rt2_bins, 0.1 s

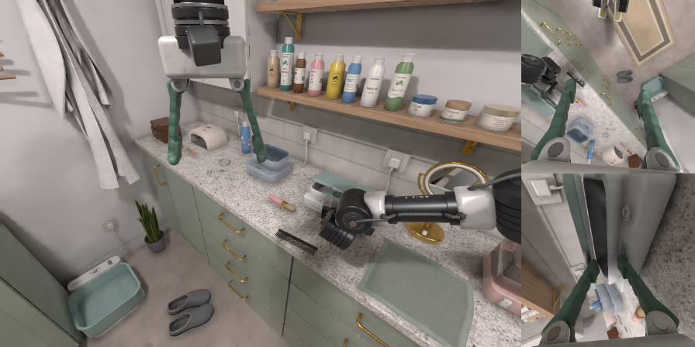R 777 -312 85, 85 -37 -37, -34 15 -93, 37. L 510 48 438, 0 0 -100, 0 100 0, 124. Camera 201 -5 602, 83 -4 -55, -5 -100 0

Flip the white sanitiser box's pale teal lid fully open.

0 128 126 132 128 128 128 177 128 128 128 128 128 128 0
